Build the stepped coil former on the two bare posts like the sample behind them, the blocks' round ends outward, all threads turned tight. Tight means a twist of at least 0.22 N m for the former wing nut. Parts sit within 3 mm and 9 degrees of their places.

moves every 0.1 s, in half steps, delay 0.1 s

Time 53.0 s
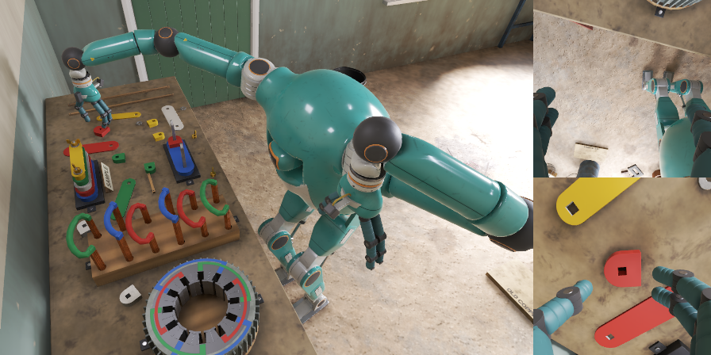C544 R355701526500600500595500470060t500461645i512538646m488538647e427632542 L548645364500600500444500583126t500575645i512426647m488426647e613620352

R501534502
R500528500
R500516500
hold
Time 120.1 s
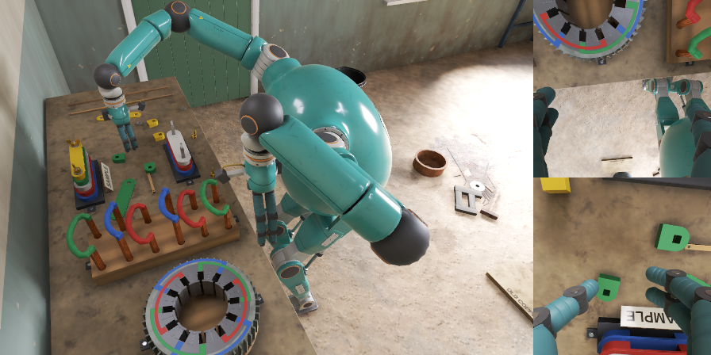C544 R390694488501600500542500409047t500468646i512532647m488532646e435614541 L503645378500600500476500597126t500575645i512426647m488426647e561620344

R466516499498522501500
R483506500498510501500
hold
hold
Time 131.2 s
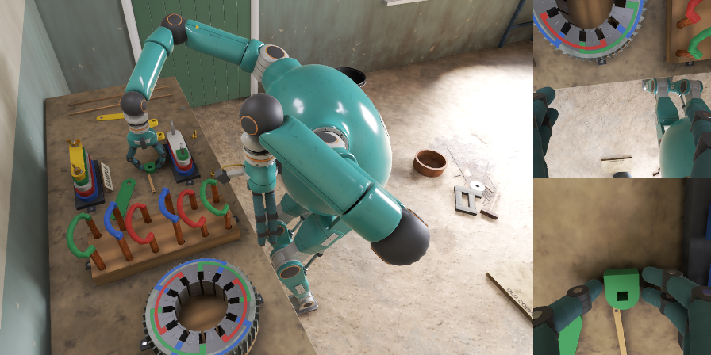C544 R411708478500600500594500535038t500472646i512527647m488526647e433621544 L503645378500600500476500597126t500575645i512426647m488426647e561620344

Rt500505500i500494500m500495500
Rt500501500i500494500m500495500
Rt500504499i500497499m500498499
Rt500511497i500494498m500494498
R500498500t500517494i500490496m500490496
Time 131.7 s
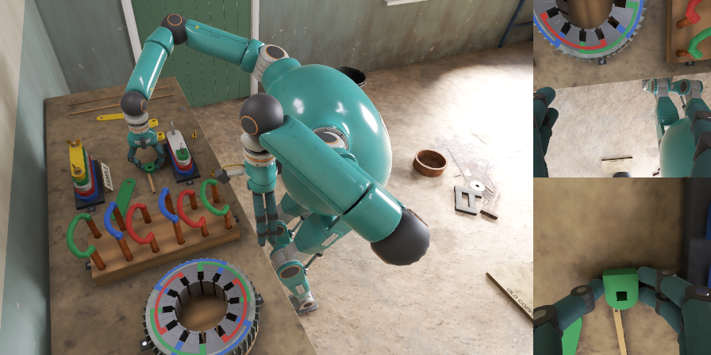C544 R411708478500600500594500535030t500475646i512523647m488523647e433621544 L503645378500600500476500597126t500575645i512426647m488426647e561620344

R500486500t500518493i500488496m500488496
R500470500500496500500t500517494i500487496m500487496
R502454506500482500500
R506444513500466500500e513470520
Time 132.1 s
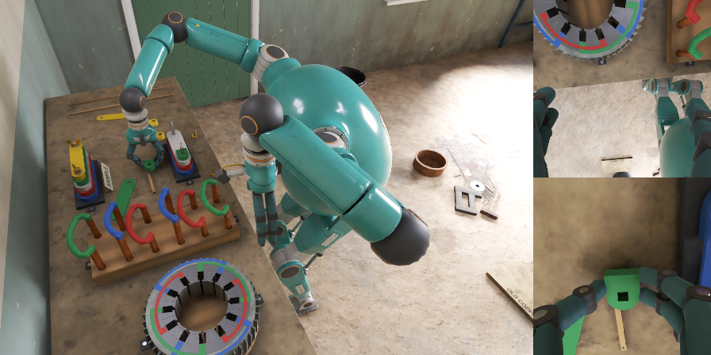C544 R411703478500600500592500540029t500477645i512523647m488523646e434619546 L503645378500600500476500597126t500575645i512426647m488426647e561620344

R508448519500442500500
R510460522500424500500
R509468520500416500500
R508470519500414500500
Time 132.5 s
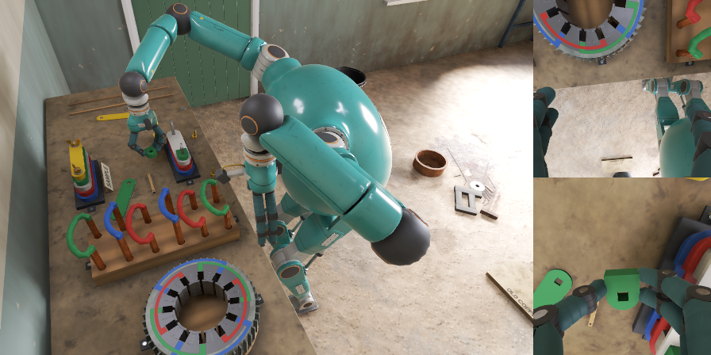C544 R413693482500600500560500580029t500477645i512523647m488523646e437616552 L503645378500600500476500597126t500575645i512426647m488426647e561620344

R507472517500412500500e508494519
R507474517500412500500e509494520
R507476517500414500500e509494520
R507476517500414500500
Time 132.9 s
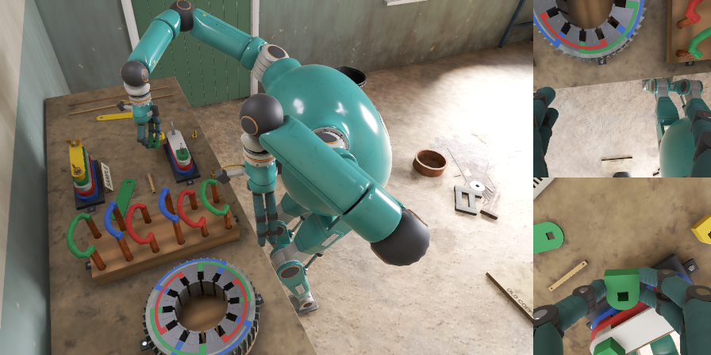C544 R415687486500600500500500600029t500477645i512523647m488523646e439615556 L503645378500600500476500597126t500575645i512426647m488426647e561620344

R506476515500414500500
R506478515500414500500
R506476515500414500500
R506476515500414500500e508496516
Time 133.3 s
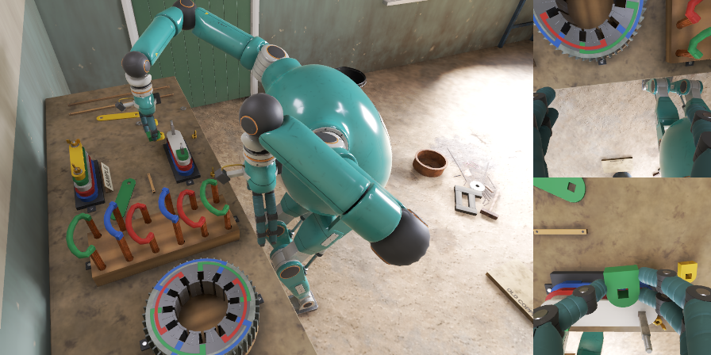C544 R416682489500600500441500580028t500477645i512523647m488522646e440615560 L503645378500600500476500597126t500575645i512426647m488426647e561620344

R507476517500414500500e508496516
R508474516500414500500e508496516
R508474519500414500500
R507476522500414500500
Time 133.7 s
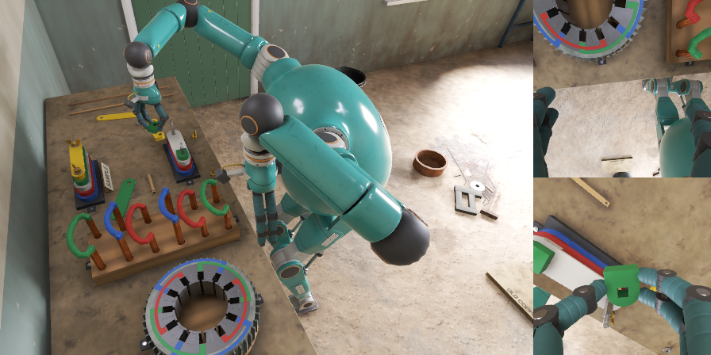C544 R418677493500600500404500529028t500477645i512523647m488522646e442615564 L503645378500600500476500597126t500575645i512426647m488426647e561620344

R512480528500414500500
R515484533500416500500e517500532
R513492533500430500500
R511498527500448500500
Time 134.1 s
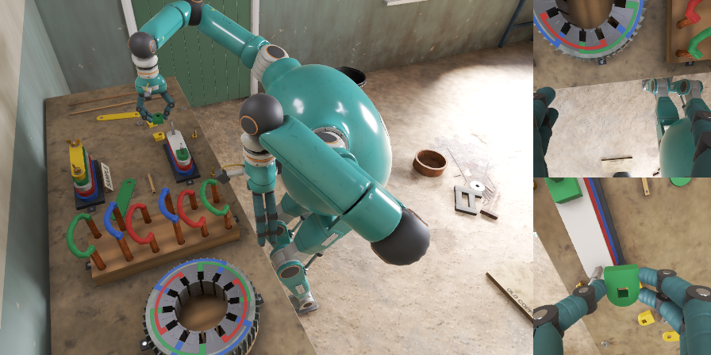C544 R420673500500600500404500471028t500477645i512523647m488522646e445615571 L503645378500600500476500597126t500575645i512426647m488426647e561620344

R507502517500472500500
hold
R500500500502498499500
hold
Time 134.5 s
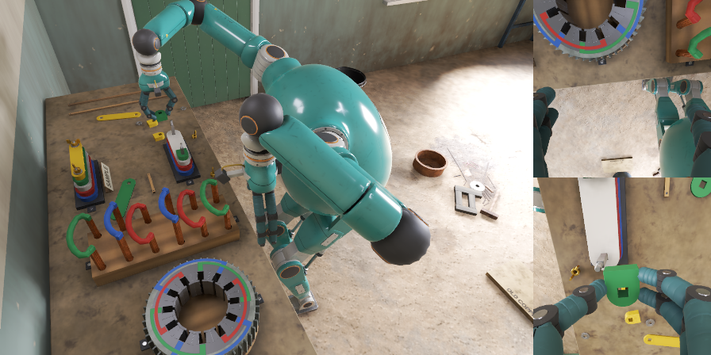C544 R421673502500600500409500459028t500477645i512523647m488522646e446616573 L503645378500600500476500597126t500575645i512426647m488426647e561620344

hold
R516500499500502500500
R532502497498504501500
R538502499498506501500
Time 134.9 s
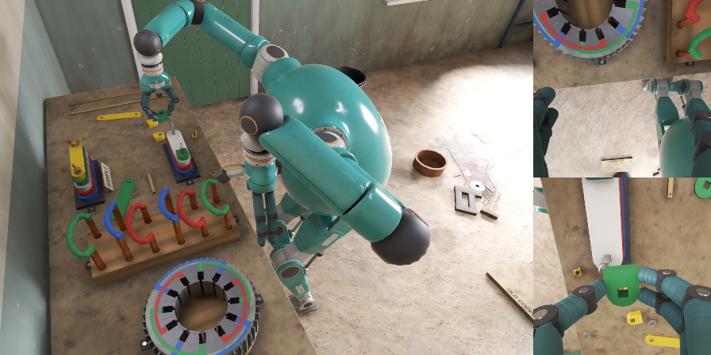C544 R425673501500600500409500460028t500477645i512523647m488522646e446616573 L503645378500600500476500597126t500575645i512426647m488426647e561620344

R535504498500506500500
R521514498
R506524498
R500528500
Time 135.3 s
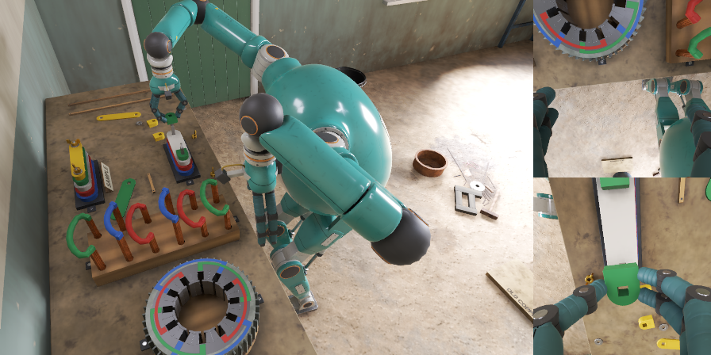C544 R429676501500600500407500462028t500477645i512523647m488522646e447616574 L503645378500600500476500597126t500575645i512426647m488426647e561620344

R500526500
R500522500
R500516500e501498502
R500508500
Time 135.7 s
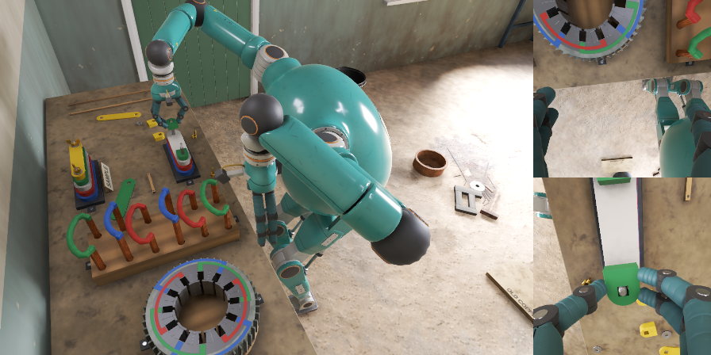C544 R429681501500600500408500462028t500477645i512523647m488522646e446618574 L503645378500600500476500597126t500575645i512426647m488426647e561620344

hold
hold
R500510500500502500500
R501522502500504500500
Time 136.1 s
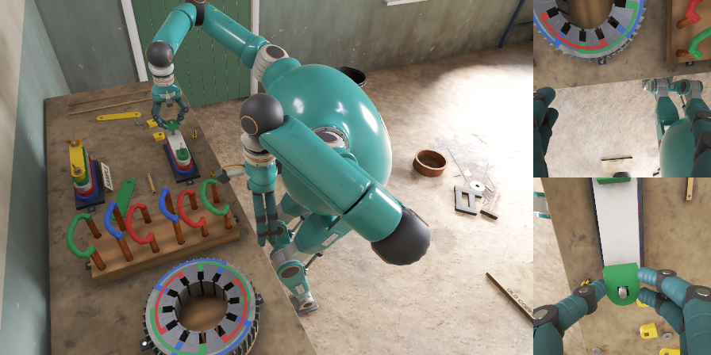C544 R429682501500600500407500462028t500477645i512523647m488522646e446618574 L503645378500600500476500597126t500575645i512426647m488426647e561620344

R501532502
R500532500t500513496i500488496m500489497
R500528500t500511497i500490497m500491498
R500520500
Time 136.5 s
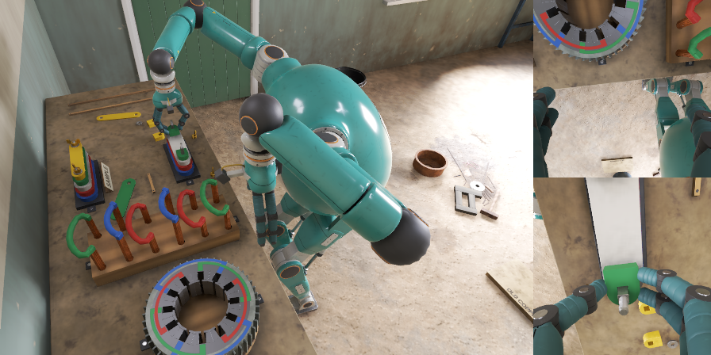C544 R429689501500600500407500464028t500477645i512522647m488522646e445620574 L503645378500600500476500597126t500575645i512426647m488426647e561620344

R500510500
hold
Rt500513496i500489497m500490497
Rt500515495i500488497m500488497
Rt500512496i500491497m500491497
Rt500504499i500497499m500497499
R500500500t500499500i500501500m500501500
Rt500498500i500502500m500502500
Rt500497500i500503500m500503500
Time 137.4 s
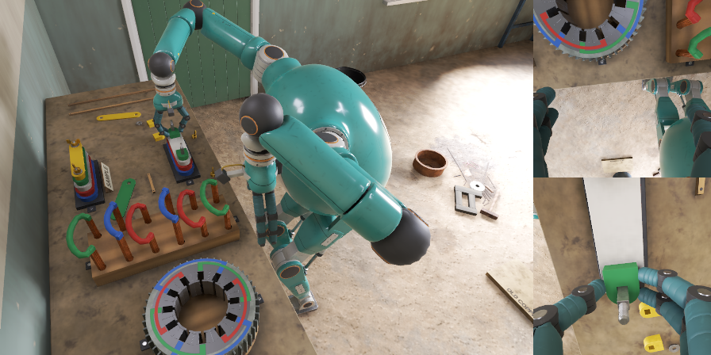C544 R429690501500600500407500464032t500475646i512524646m488524647e445621574 L503645378500600500476500597126t500575645i512426647m488426647e561620344

Rt500496500i500504500m500504500
R500498500t500495500i500505500m500505500
R500486500
R500468500
R499444498
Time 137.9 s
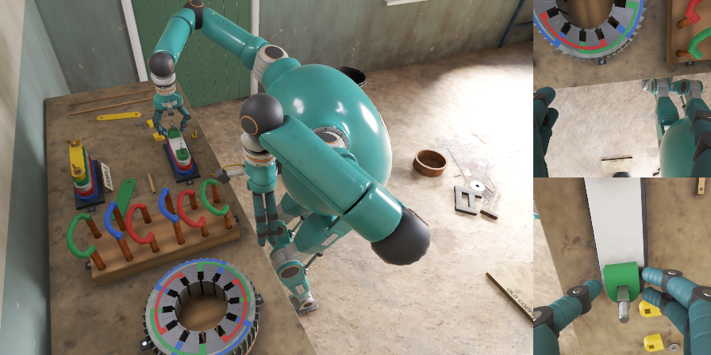C544 R429688501500600500407500463042t500470646i512529646m488529647e446620574 L503645378500600500476500597126t500575645i512426647m488426647e561620344

R498430497
R490438478500502500500e497472478
R478460454500504500500
R464484425500508500500
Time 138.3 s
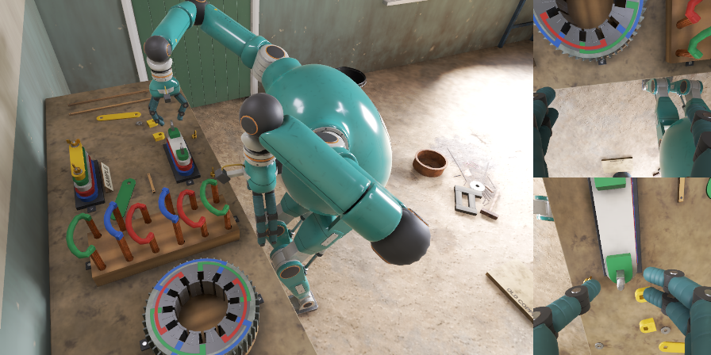C544 R428675498500600500406500465043t500469646i512529646m488529647e444615569 L503645378500600500476500597126t500575645i512426647m488426647e561620344

R454502403500514500500
R450524394500518500500
R447542393500520500500e462516388
R449552397500520500500
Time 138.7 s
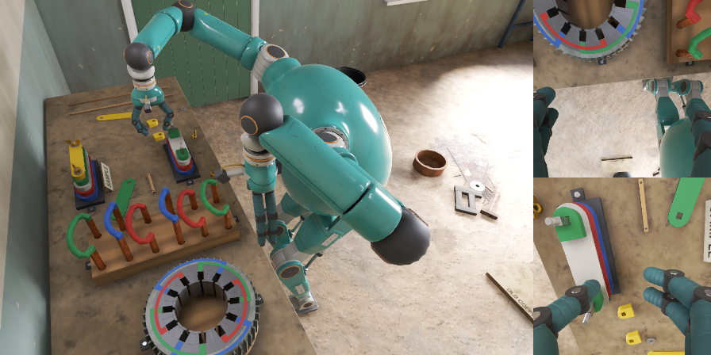C544 R418677478501600500403501475043t500469646i512529646m488529647e435617547 L503645378500600500476501597126t500575645i512426647m488426647e561620344

R449556397498522501500
R449556397498522501500
R450556398498520501500
R453552406499516503500
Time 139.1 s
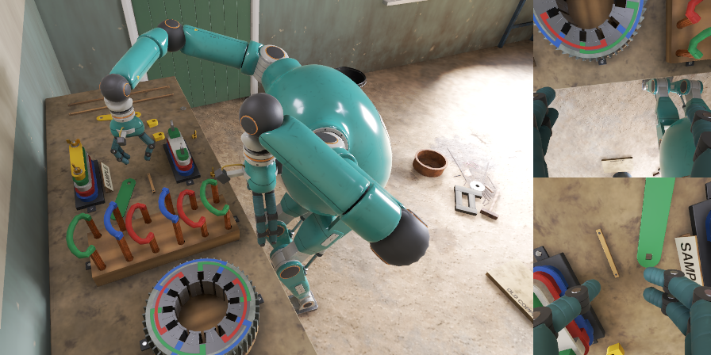C544 R407689456501600500400501490043t500469646i512529646m488529647e432625523 L503645378500600500476501597126t500575645i512426647m488426647e561620344

R458548417499512503500
R471532443498508501500
R481520465
R490508485
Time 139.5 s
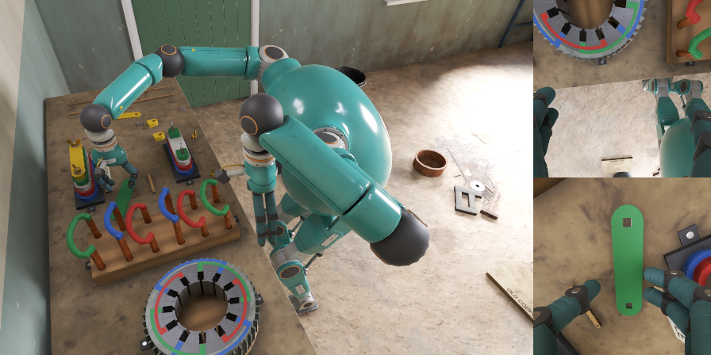C544 R400697440501600500400501498043t500469646i512529646m488529647e434632505 L503645377500600500476500597126t500575645i512426647m488426647e561620344

hold
hold
R500500500
R500502500t500501500
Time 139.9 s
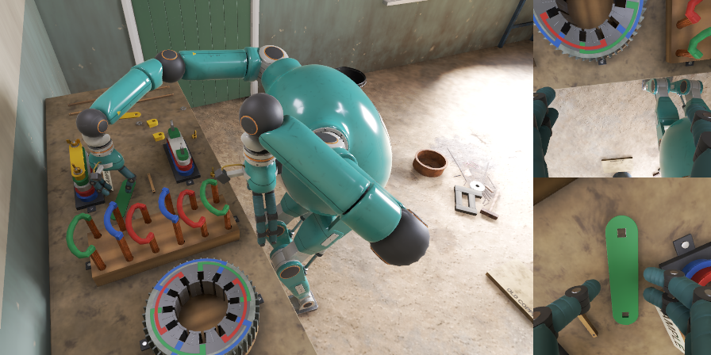C544 R399698439501600500400501498043t500469646i512529646m488529647e434633505 L503645378500600500476500597126t500575645i512426647m488426647e561620344

R498514501t500505499i500497500m500496500
R498528501t500502500i500498500m500498500
R498538501t500506498i500495499m500495499
R498542501t500499500i500499500m500501500
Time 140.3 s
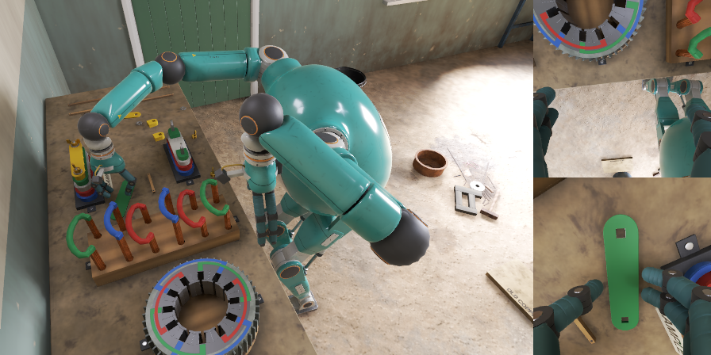C544 R399703439500600500400500498037t500473645i512527646m488527646e434635505 L503645378500600500476500597126t500575645i512426647m488426647e561620344

R499540503m500501500
R501532502i500502501
R500516500
Ri500501500
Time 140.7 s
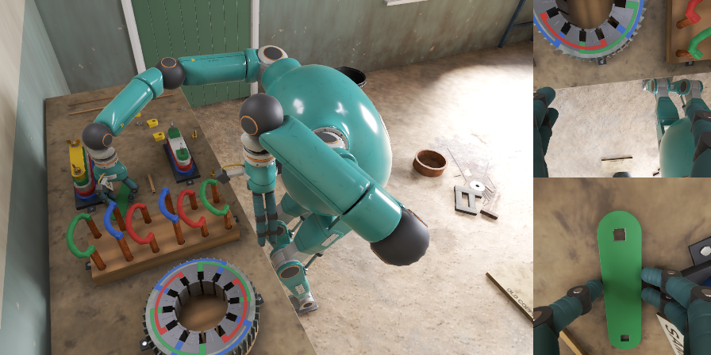C544 R399709440500600500400500498039t500472645i512527647m488527646e434639505 L503645378500600500476500597126t500575645i512426647m488426647e561620344

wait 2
Rt500504500i500495500m500496500
R500498500
Rt500504500m500496500
Rt500499500i500501500m500495500
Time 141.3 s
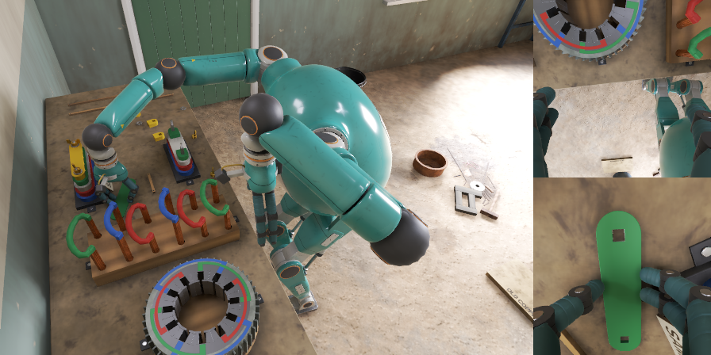C544 R399709440500600500400500498033t500474645i512524647m488524646e434639505 L503645378500600500476500597126t500575645i512426647m488426647e561620344

Ri500501500
Rm500495500
Rm500495500
Rm500495500
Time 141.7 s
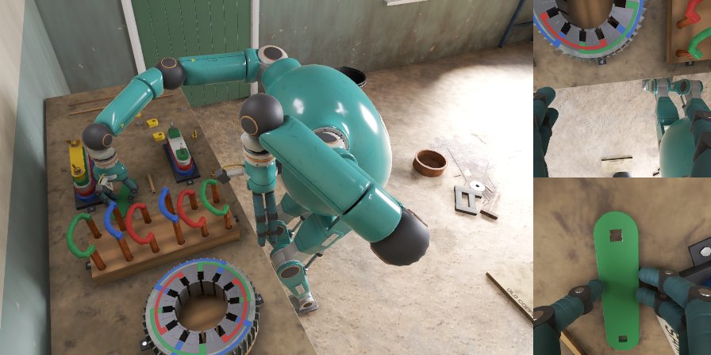C544 R398709440500600500400500498033t500473645i512525647m488520647e434639505 L503645378500600500476500597126t500575645i512426647m488426647e561620344

Rm500495500
R500498500m500495500
R500490500m500494500
R500478500m500494500
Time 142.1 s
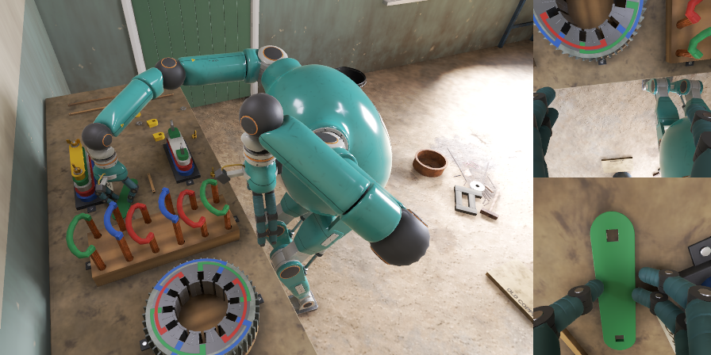C544 R399709440500600500400500498031t500473645i512525647m488516647e434638505 L503645378500600500476500597126t500575645i512426647m488426647e561620344

R502466503m500494500
R506460508m500494500
R519458524500496500500m500494500e494460538
R533456541500490500500m500497500
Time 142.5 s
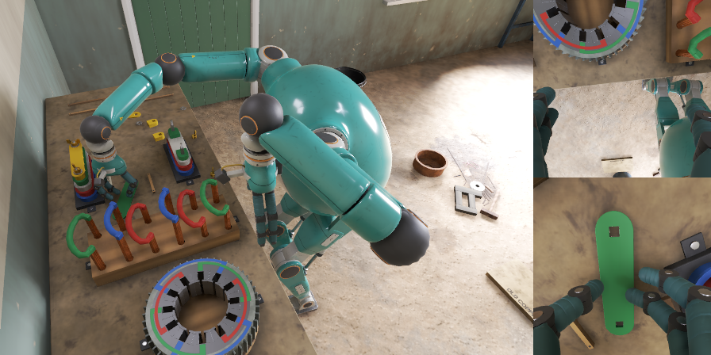C544 R399702441500600500400500498027t500473645i512525647m488509647e433632509 L503645378500600500476500597126t500575645i512426647m488426647e561620344

R546452561500484500500t500504499i500496499m500497498
R557448573500478500500t500503500i500497500m500497500
R562444581502474499500t500504500i500495500m500498500
R565444581502472499500t500504501i500496501
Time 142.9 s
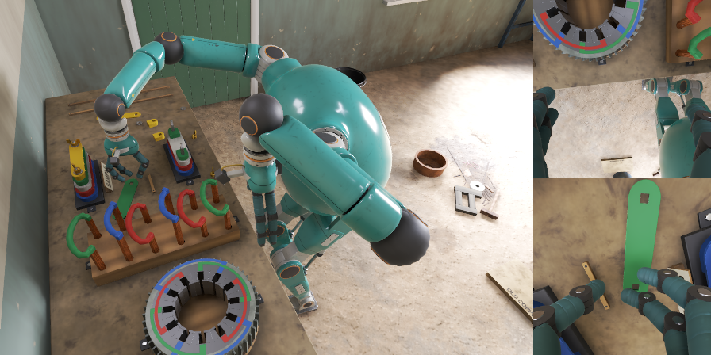C544 R410691454500600499401499485021t500475645i512522646m488505646e432623528 L503645378500600500476500597126t500575645i512426647m488426647e561620344

R565444581502472499500t500504500i500495500
R561446579502472499500t500505500i500495500
R555450574502476499500t500505500i500494500
R547458562502484499500t500505500i500495500e523474562
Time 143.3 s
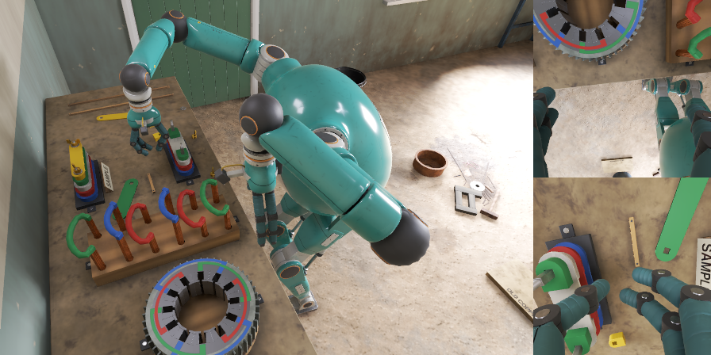C544 R423679471499600500406499465013t500480645i512517647m488504647e436616547 L503645378500600500476500597126t500575645i512426647m488426647e561620344

R533470541501490497500t500505500i500495500e518480541
R521482524501494497500t500505500i500494500
R510492510t500505500i500495500
Rt500505500i500494500
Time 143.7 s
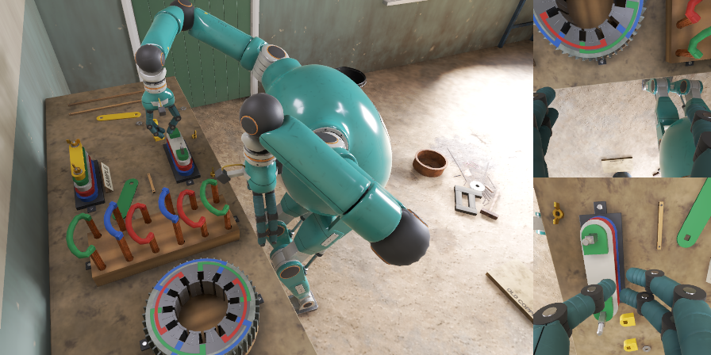C544 R430673479500600500409500459004t500487645i512510647m488504647e438613554 L503645378500600500476500597126t500575645i512426647m488426647e561620344

Rt500505500i500494500
Rt500505500
R499502498t500497500i500505500m500507500
R492506491500502500500t500487500i500515500m500516500
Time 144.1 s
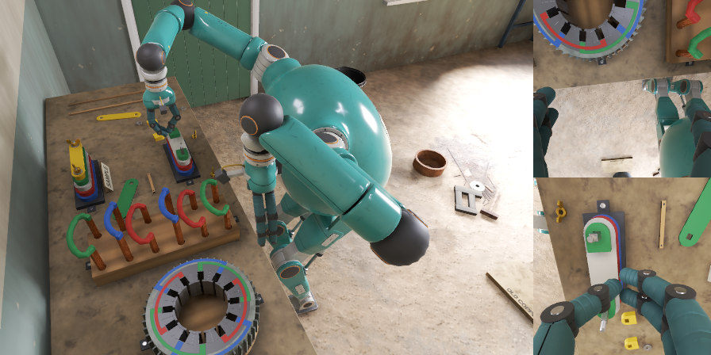C544 R430673479500600500409500459000t500492645i512505647m488504647e438613554 L503645378500600500476500597126t500575645i512426647m488426647e561620344

R484514480500504500500t500480500i500522500m500522500
R469526461500510500500t500484500
R453538442500518500500
R441548427500524500500
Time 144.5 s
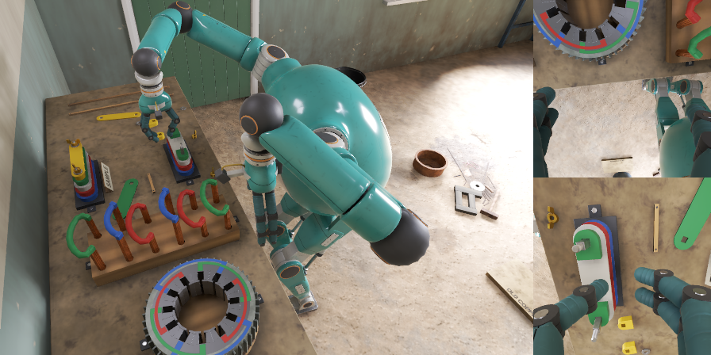C544 R425677473501600500407501464034t500474646i512525647m488525647e435616545 L503645378500600500476500597126t500575645i512426647m488426647e561620344

R435556419500530500500e480532410
R433558415498534501500e486532405
R433556415498532501500
R437552422499528503500
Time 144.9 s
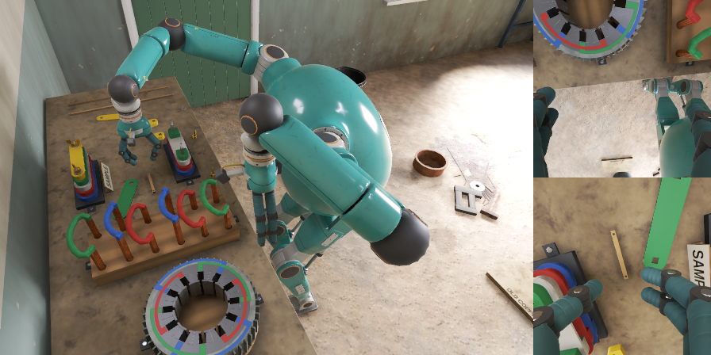C544 R411689456501600500401501485039t500472646i512527647m488527647e432624525 L503645378500600500476501597126t500575645i512426647m488426647e561620344

R447544432499522503500
R463532453498514501500
R478518471498506501500
R488508486
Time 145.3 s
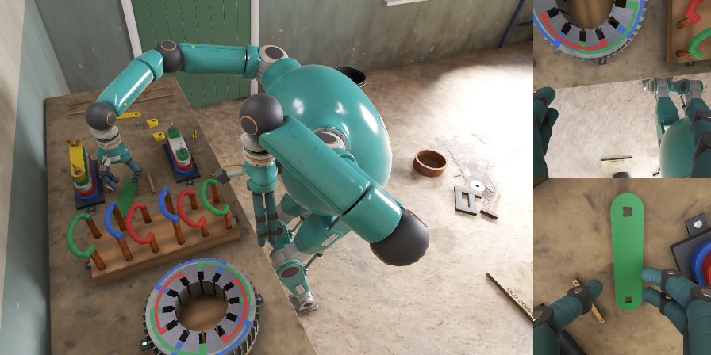C544 R401698444501600500400501499039t500472646i512527647m488527647e433631510 L503645377500600500476500597126t500575645i512426647m488426647e561620344

hold
hold
hold
R499512503
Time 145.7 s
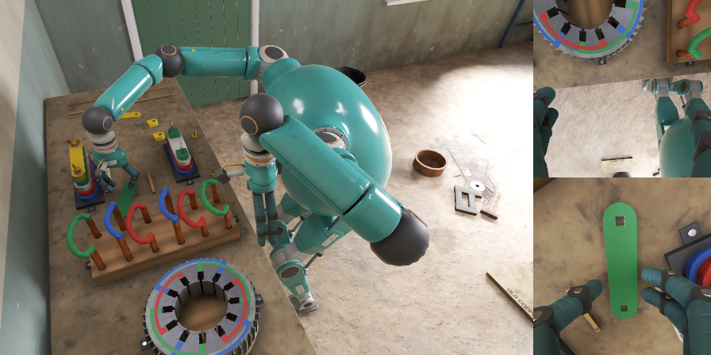C544 R400698443500600500400500499039t500472646i512527647m488527647e433631510 L503645378500600500476500597126t500575645i512426647m488426647e561620344

R499528503
R499540503
R499542503
R501538502
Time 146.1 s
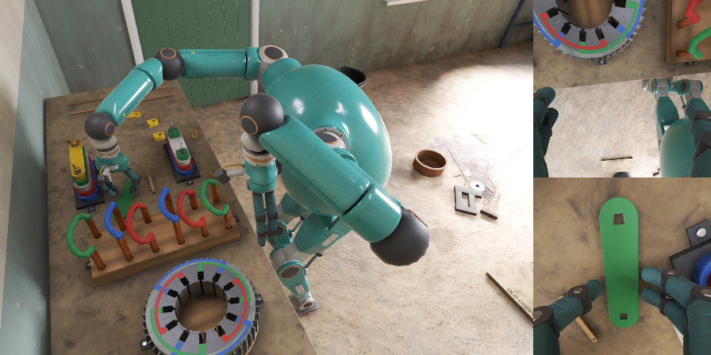C544 R400706443500600500400500499039t500472646i512527647m488527647e432635510 L503645378500600500476500597126t500575645i512426647m488426647e561620344

R500530500
R500518500
hold
hold
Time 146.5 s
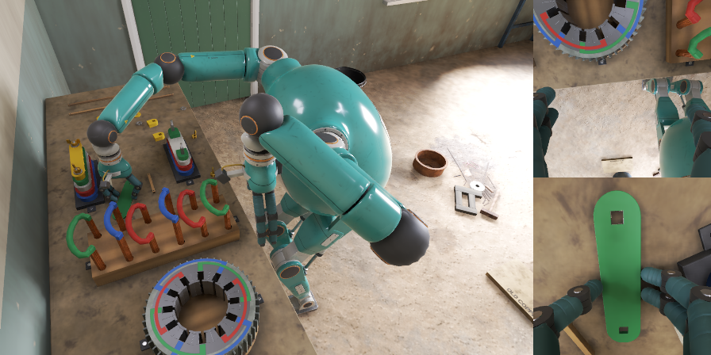C544 R400709443500600500400500499039t500472646i512527647m488527647e432637510 L503645378500600500476500597126t500575645i512426647m488426647e561620344

R500500500t500505500i500495500m500495500
R500498500
Rt500505500i500495500m500495500
Rt500501500i500499500m500499500
Rt500504499i500497499m500497499
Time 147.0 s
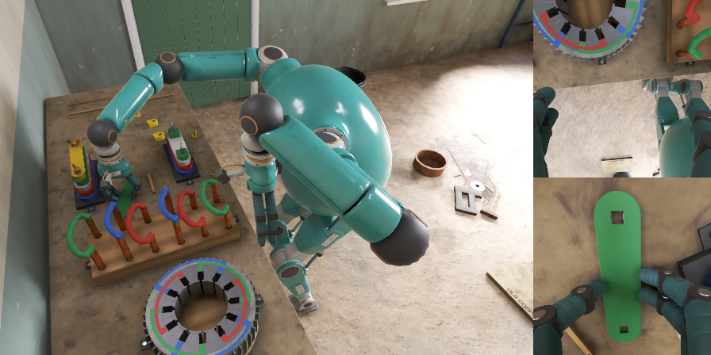C544 R400709443500600500400500499031t500476646i512524647m488523647e432637510 L503645378500600500476500597126t500575645i512426647m488426647e561620344

Rt500507498i500494498m500495498
Rt500508498m500494499
Rt500506498i500494499m500495499
Rt500506498m500495499
R500500500t500507498i500494499m500494499
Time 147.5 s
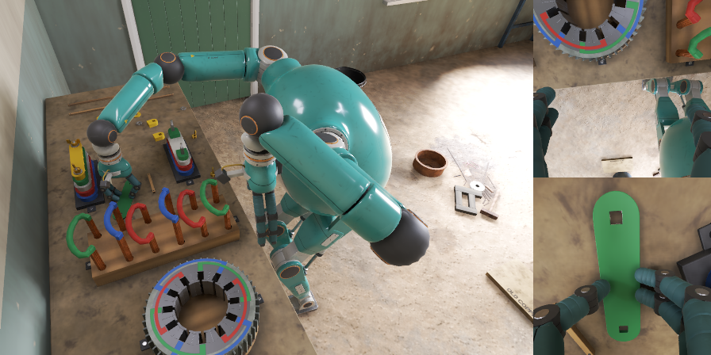C544 R400709443500600500400500499024t500479645i512520646m488521646e432637510 L503645378500600500476500597126t500575645i512426647m488426647e561620344

R500490500
R500478500i500494498
R502466503
R507462507t500508497
R516458523500496500500
